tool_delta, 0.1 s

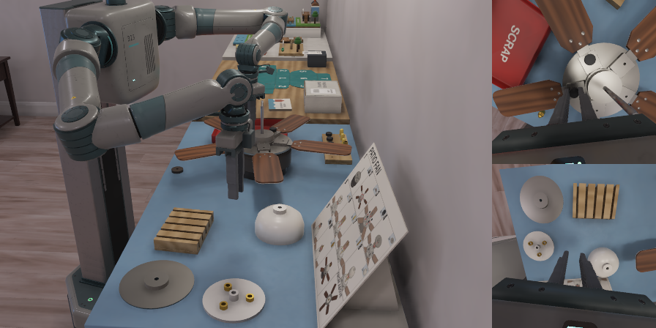R -32 573 1057, 0 100 0, 31 0 95, 28. L 2 632 1632, 0 100 0, 58 0 -81, 22. Base. Camera 771, -1 43 90, 100 1 0

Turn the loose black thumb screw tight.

R500500500500500500500 L500500500499501573478 B500500500
